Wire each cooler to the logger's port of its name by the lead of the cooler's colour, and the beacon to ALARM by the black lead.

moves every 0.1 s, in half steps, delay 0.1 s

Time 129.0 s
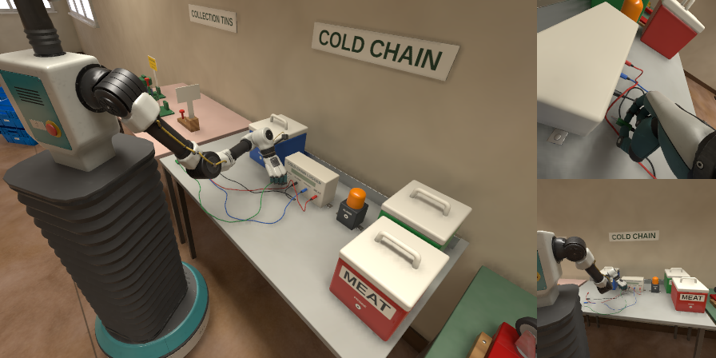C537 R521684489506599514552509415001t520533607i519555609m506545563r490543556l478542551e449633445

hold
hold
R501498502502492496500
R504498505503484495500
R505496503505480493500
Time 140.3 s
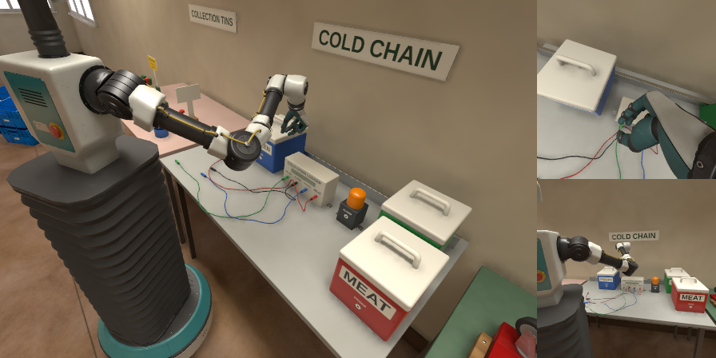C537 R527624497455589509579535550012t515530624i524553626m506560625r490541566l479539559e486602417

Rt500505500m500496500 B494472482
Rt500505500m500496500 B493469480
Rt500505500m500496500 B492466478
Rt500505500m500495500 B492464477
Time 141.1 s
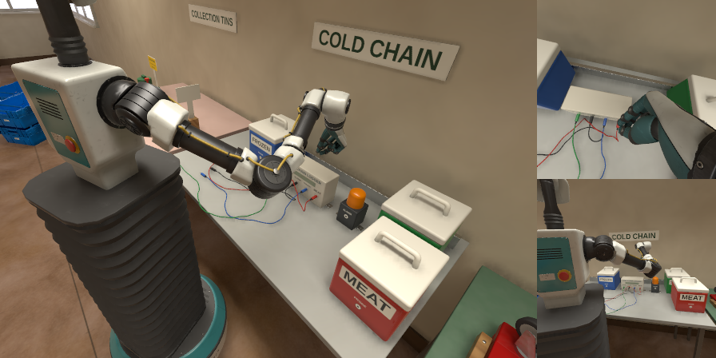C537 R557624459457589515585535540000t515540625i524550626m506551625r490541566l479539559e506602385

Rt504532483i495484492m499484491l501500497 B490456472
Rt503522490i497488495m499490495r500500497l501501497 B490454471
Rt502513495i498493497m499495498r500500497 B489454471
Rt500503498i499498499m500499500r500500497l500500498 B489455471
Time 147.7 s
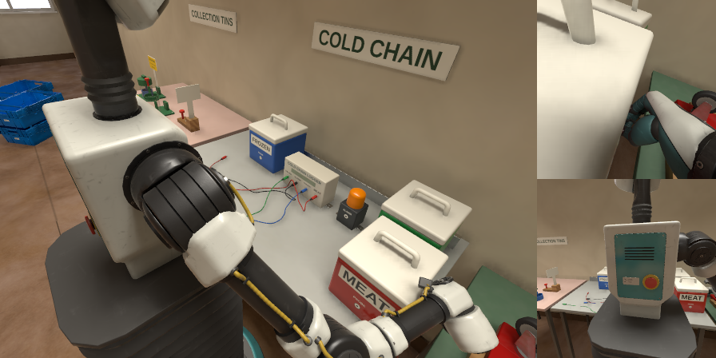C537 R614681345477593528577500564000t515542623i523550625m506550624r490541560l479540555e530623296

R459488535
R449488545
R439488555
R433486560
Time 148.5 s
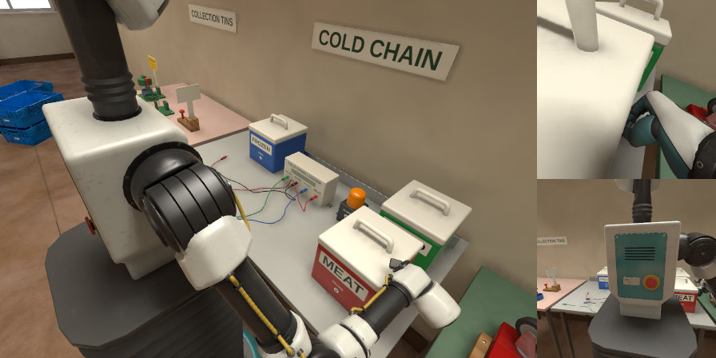C537 R600680357477594527577501564000t514540623i522549625m506550624r490541560l479540555e520629294

R428490564i502501500
R422488569
R419486571
R422486572
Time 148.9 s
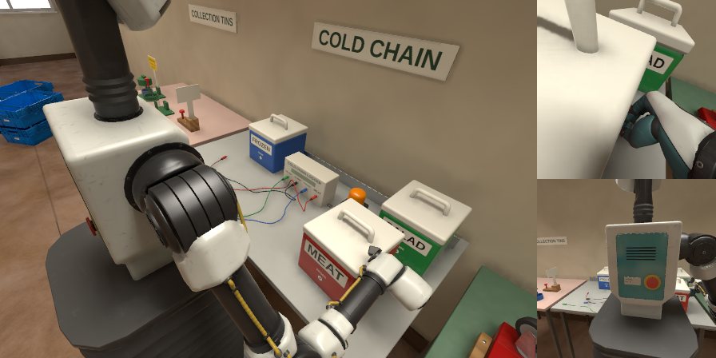C537 R589680366476594526577501564000t514539623i522547624m506549624r490541560l479540555e513635296

R426486568t500502499
R428484567
R428484567i502504502
R428484567
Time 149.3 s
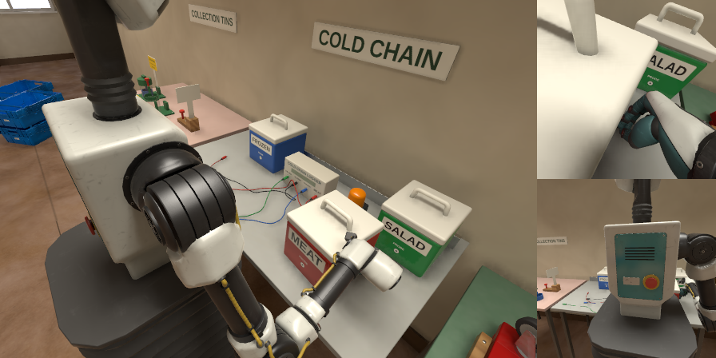C537 R577679376476594526576502564000t513538623i522545623m506549624r490541560l479540555e504641303

R429482566507498502500
R431484564i503506502
R434484562
R436486558t501503499
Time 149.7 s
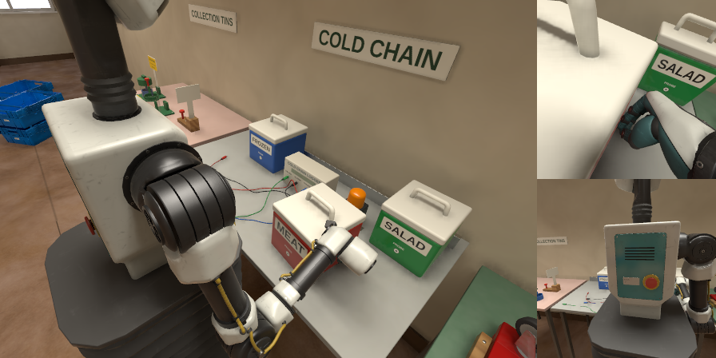C537 R566679386477594526576501565000t512538623i522544623m506549624r490541560l479540555e493645313

R439484558i503507503
R442484556
R453484547
R467486533i503508503
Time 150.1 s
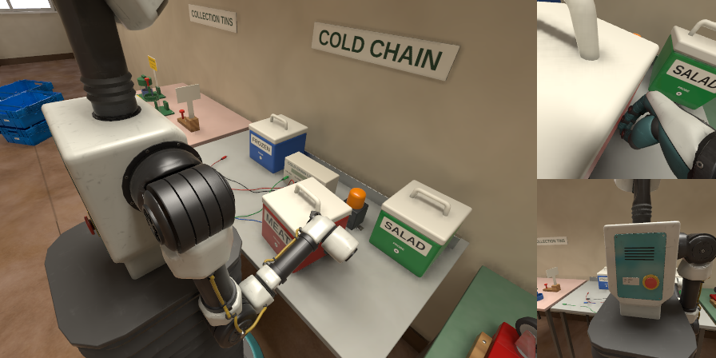C537 R557678393476594526576501565000t512537623i522543622m506549624r490541560l479540555e484647324

hold
hold
Rt501503499
hold
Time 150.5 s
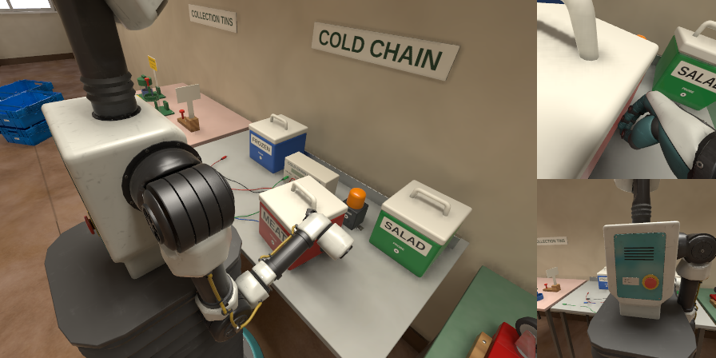C537 R555678395476593527576501565000t512538623i522544622m506549624r490541560l479540555e481647326

hold
Ri503507503
hold
hold
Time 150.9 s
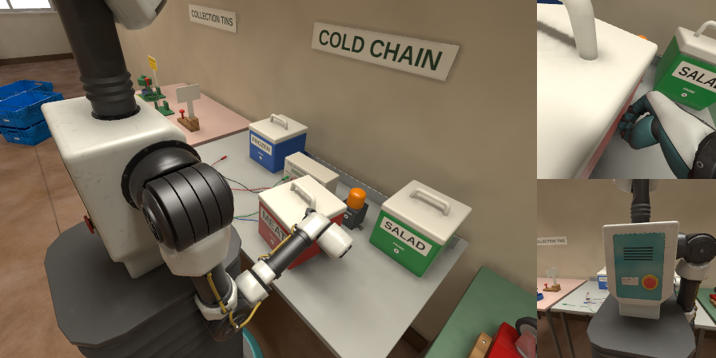C537 R555678396475593527576501565000t512538623i522545623m506549624r490541560l479540555e481647326

Rt501502499
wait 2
R498490507
R501492502t501503500
R509492493i502505502
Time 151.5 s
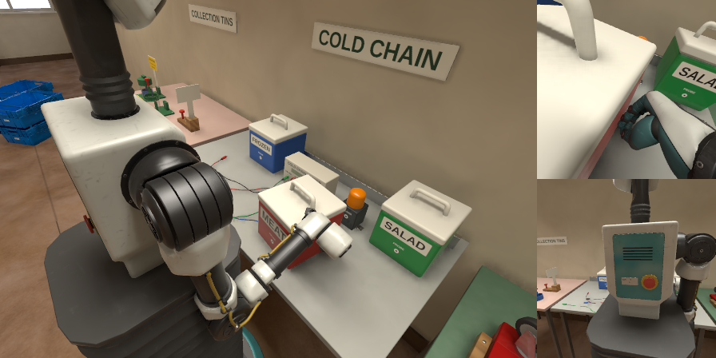C537 R555678396475593528576501565000t512538622i523546623m506549624r490541560l479540555e481647326

R516484482
R521452476
R520418477t502518492i497492496m499492495
R512394486t505533481i495484492m498484490l500500499
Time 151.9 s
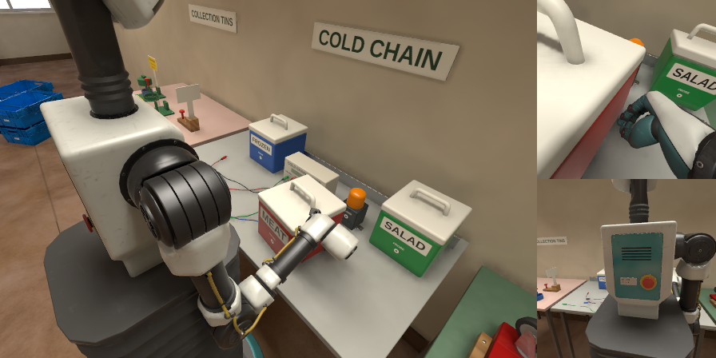C537 R557673393475593529576500565000t513539623i525550625m506550625r490541560l479540555e486647321

R505386493t503527486i496487494m499487492r500501497l500500498
R502382499t502515493i499493497m499491496
R500384500t501506497i501496499m499495498l500501498
R498392501t501497500i501502501m501500500r500501497l500501498
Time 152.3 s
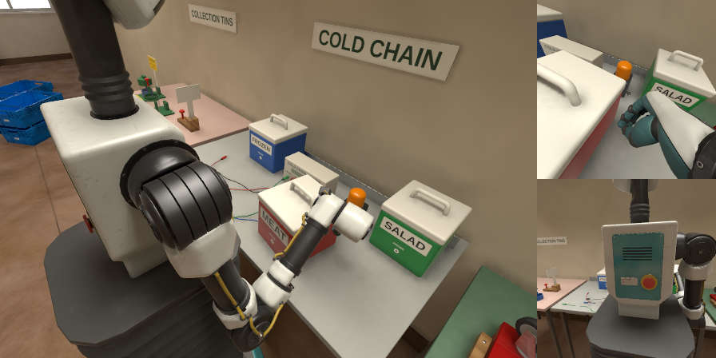C537 R560650390475593529576500565000t514545621i524547624m505549624r490542558l478540553e496645321

R498404501t500495501i500503501m501501501l500501498
R499430498r500501500l501500500
R497458500r500499502l501500502
R497480502t500499500r500499503l501499503
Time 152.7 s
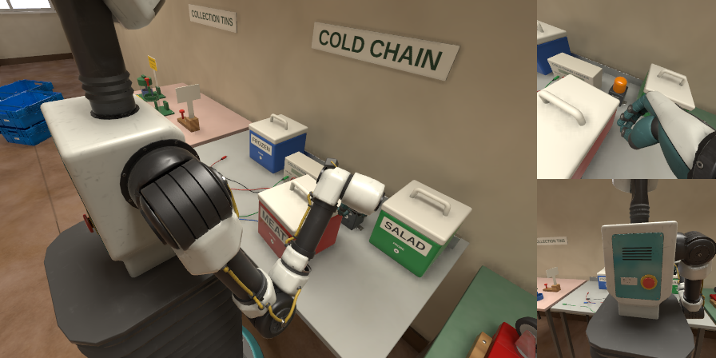C537 R560631390475593529576500565000t514541621i524550625m505550625r490543556l478541551e506641325

R497492502t500493502i500501501m501501501r500498509l500498508
hold
Rt500495501m501501500r500499506
Rt500499501
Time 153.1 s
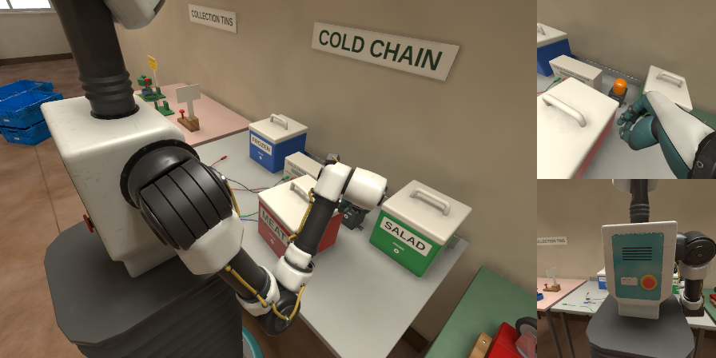C537 R560629390475592529576500565001t514536623i524552626m506551626r490540564l478539558e508641326

Ri500499499m500500499
hold
R500498503t501502500
Rt501503500
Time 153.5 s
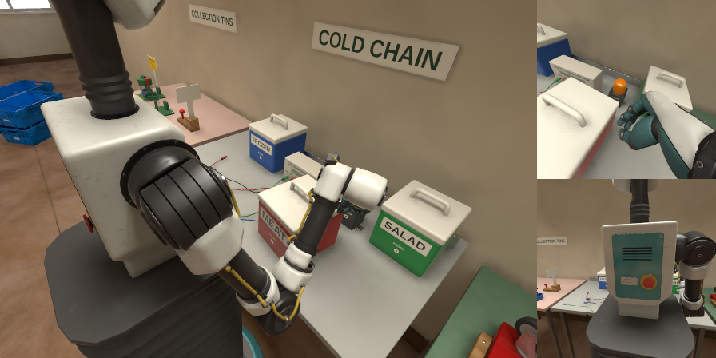C537 R560629390475592529576500565001t514535624i524550625m506551625r490540566l478539560e508641326

hold
Rt500503500
Rt500503500
Rt500501501i500503501m500499500
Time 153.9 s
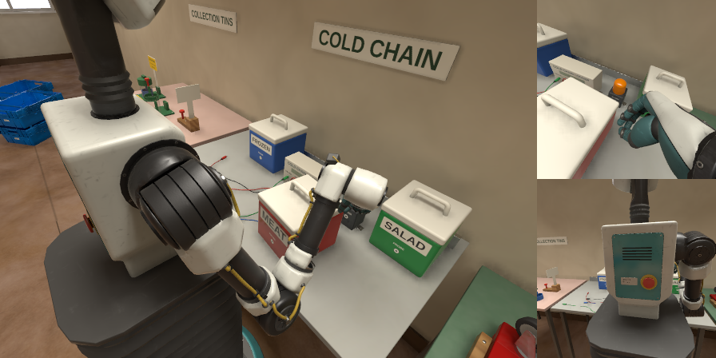C537 R560629390475592529576500565000t515538624i524551625m506551625r490540566l478539560e508641326

Rt500490503i502516504m499493493
Rt500473504i499532504m499487475
Rt501463501i494543499m500491459
Rt501462497i493534497m501499462
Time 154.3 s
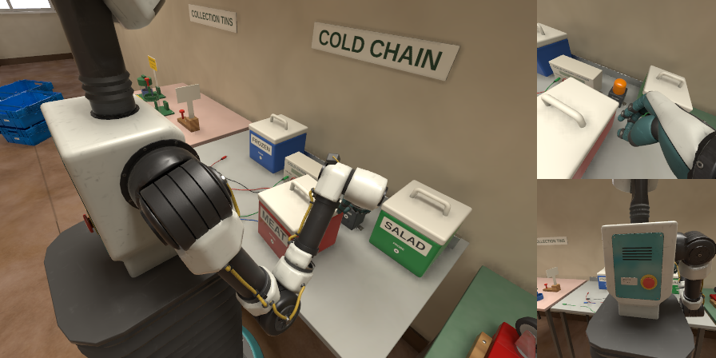C537 R560629390475592529576500565011t515529627i526567629m505543616r490540566l478539560e508641326

Rt500473496i495521496
Rt500484496i495514496
Rm500502496
Rt500497499m500502496
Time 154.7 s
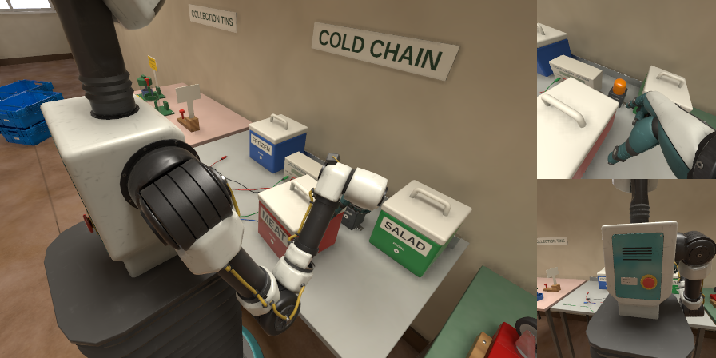C537 R560629390475592529576500565066t515491624i518601626m506542578r490540566l478539560e508641326

hold
hold
hold
hold
R511490479500514503500t500516501i500489501
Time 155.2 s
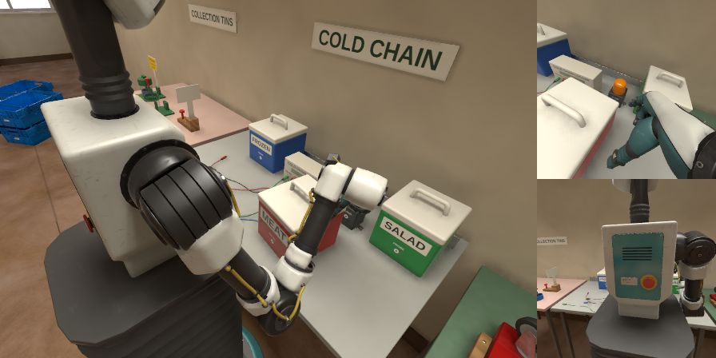C537 R560629390475592529576500565072t515488623i515605624m506544574r490540566l478539560e508641326

R523482454501526504500t500517500
R527476443502530506500t500515497i500487499
R520478451502528506500t500510492i500487489
R509484473501518504500t500511484i500485482
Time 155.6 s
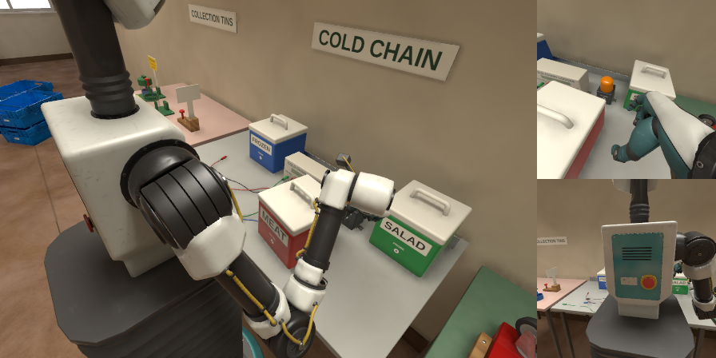C537 R565626381477591534586503551047t515505622i515591624m506544574r490540566l478539560e513638312

Rt501509486i501489485
R497496505t501511490i501490492
Rt501511497i501490499
Rt501510499i501495500
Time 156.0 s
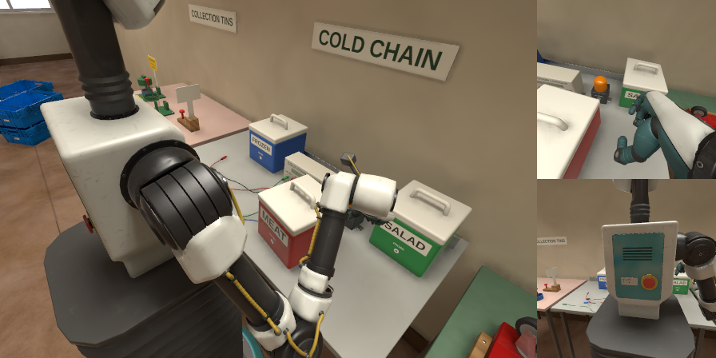C537 R565625379478591535588504546025t517518607i516574608m506544574r490540566l478539560e516636306

Rt500502500i501495500
Ri500498500
Rt500498500
Rt500503500
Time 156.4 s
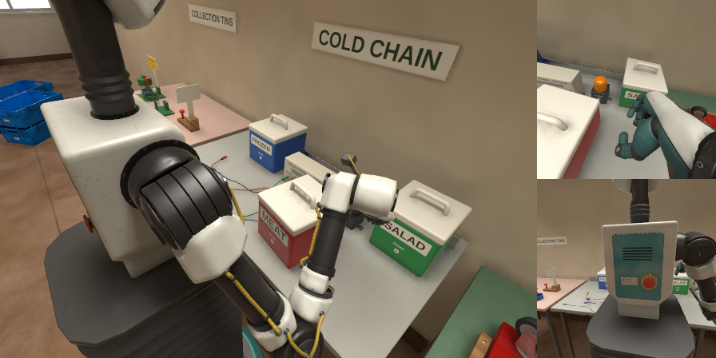C537 R566625379478591535588504546018t517523607i517568608m506544574r490540566l478539560e516635306

Rt500503499i501496499r500500499l501500499 B500502501
Rt500502500i500499500r499500500l501500500 B500506502
Rt500501500r499500500 B500511504
Rr500500501 B500517506
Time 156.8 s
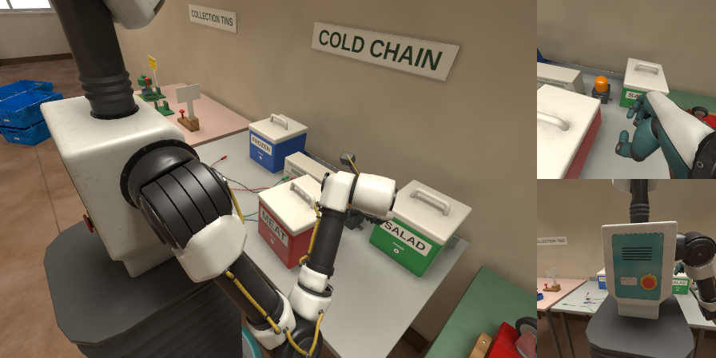C537 R565625380477591535588504547014t517526606i517566608m506544574r490540566l479539560e515636307

Ri500501500 B499523509
R495496507 B499528511
B499533512
B499538514
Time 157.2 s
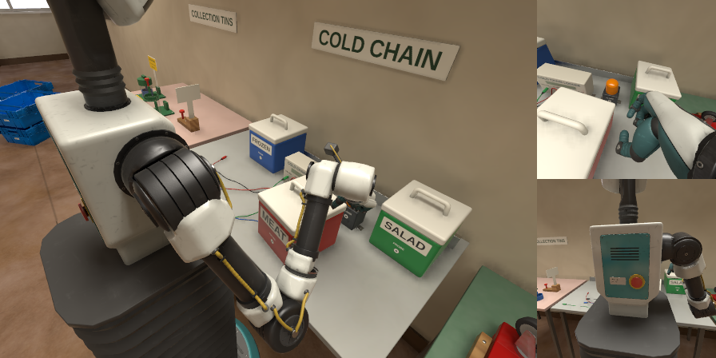C537 R557625392476591534587504549014t517526607i517567608m506544574r490540567l479539560e510636317

B499542516
B499545517
B499550518
B498554520
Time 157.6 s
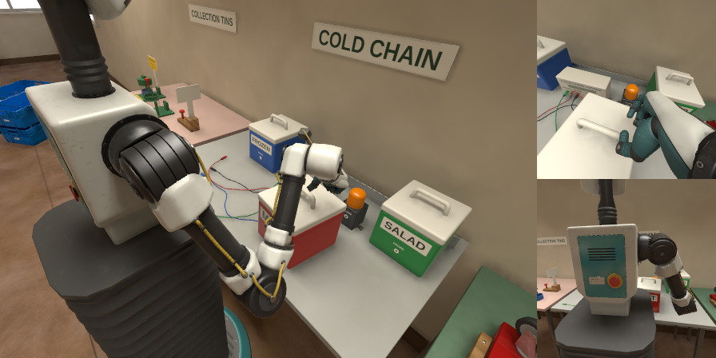C537 R542625411475591533584504553014t517526607i517568608m506544574r490540567l479539560e500636333

B498557522
B498560523
B498563524
B498565524
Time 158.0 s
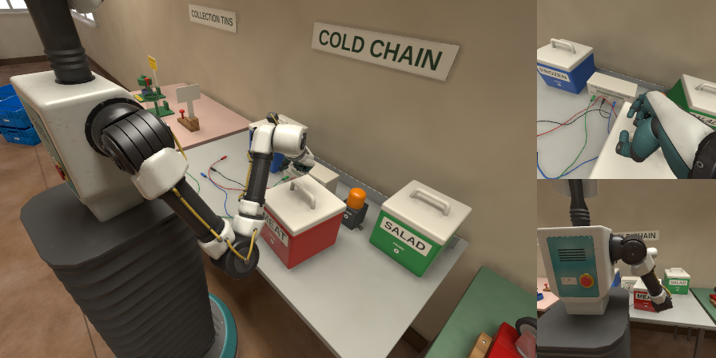C537 R521625436473591531581504559014t517526607i517568608m506544574r490540567l479539560e485636354

B498567525
B498569526
B497570526
B497571526
